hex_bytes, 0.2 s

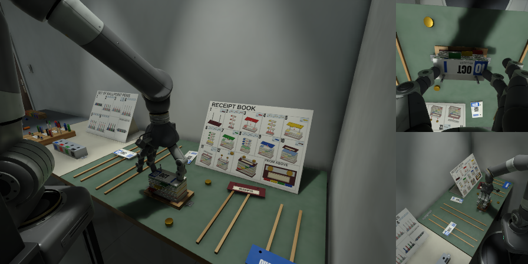R -122 349 576, 0 100 1, -85 0 53, 94, tips 0 -61 176, 30 94 176, 0 56 178, -30 95 176. Base. Camera 449, -1 35 94, 100 3 0

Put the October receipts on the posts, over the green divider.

7FF8007F68008008006678007668008008008008008D980D800800800800800800
